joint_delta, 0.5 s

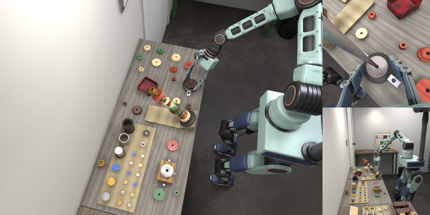R joints 88 68 52 112 -36 30 -76, 418 -199 41, 31 42 -85, 80 -60 -1, 70. Torso joints 402. Base. Camera 443 466 1077, 9 -42 -91, -97 -23 1

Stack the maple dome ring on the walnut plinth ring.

R534495553410540622448503 B500500500
